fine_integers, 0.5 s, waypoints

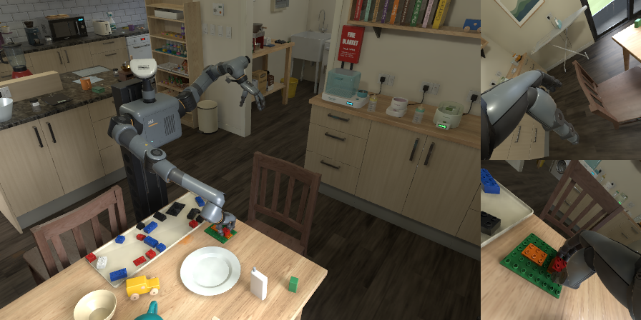R 679 -120 31, -1 3 -100, -2 100 3, 29, tips 17 24 123, 26 69 125, 6 69 125, -14 43 56. L 432 379 432, 1 0 -100, -97 -26 -1, 96, tips 17 13 122, 29 -106 123, 6 -107 125, -18 -107 121. Base. Camera 1450 -943 1106, -54 66 -52, 77 64 0
67922,-12040,3104,285,-31276,-401,2861,1694,2361,12349,2551,6892,12479,560,6854,12470,-1357,4288,5623,43241,37852,43209,-24830,19123,-96,9600,1686,1263,12196,2906,-10597,12349,560,-10689,12459,-1799,-10703,12099,0,0,0

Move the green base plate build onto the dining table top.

67843,-12234,5077,268,-31288,-430,3974,1687,1877,12348,2572,7408,12480,560,7374,12473,-1357,4188,6123,43236,37841,43225,-24827,19123,-97,9600,1685,1263,12196,2906,-10597,12349,560,-10689,12460,-1799,-10703,12099,1,0,1
